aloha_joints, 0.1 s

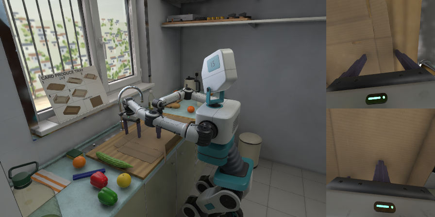R joints 102 0 -94 76 -78 88 -13, 444 66 38, 0 0 -100, -100 1 0, 0. L joints 98 8 -95 35 98 -96 117, 622 145 48, -3 0 -100, 100 -1 -3, 110. Torso joints 213. Base. Camera -258 1123 761, 49 -79 -37, -86 -52 -3
[1.710, 0.136, -1.650, 0.609, 1.715, -1.681, 2.034, 0.86, 1.775, -0.004, -1.647, 1.333, -1.354, 1.545, -0.235, 0.00, 0.213, 0.000, 0.000, 0.000]

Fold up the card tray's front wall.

[1.715, 0.240, -1.677, 0.835, 1.725, -1.622, 2.152, 0.86, 1.752, -0.005, -1.667, 1.335, -1.370, 1.521, -0.235, 0.00, 0.212, 0.000, 0.000, 0.000]
